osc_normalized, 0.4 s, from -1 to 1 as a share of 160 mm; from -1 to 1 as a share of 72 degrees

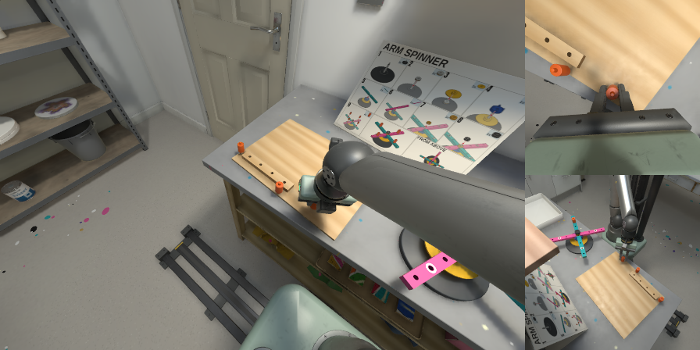R 281 246 54, 25 16 -96, 52 -86 0, 20. Base. Camera -8 196 491, 49 38 -78, 61 -79 0

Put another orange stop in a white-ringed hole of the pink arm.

[0.159, -0.315, 0.285, -0.002, -0.002, -0.049, 0.79, 0.000, 0.000, 0.000]
